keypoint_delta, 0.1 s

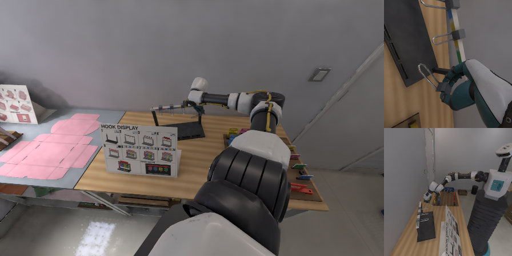R 60 522 649, 47 88 -2, -53 30 79, 18, tips 15 31 124, 23 65 125, 6 64 124, -10 43 56, -22 42 51. Base. Head -56 46. Camera 734, 0 72 69, 100 0 0

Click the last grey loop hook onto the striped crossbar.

R489480508486509532494500501t502524491i498487496m500487494r500500500l501499501 B500500500 E500500
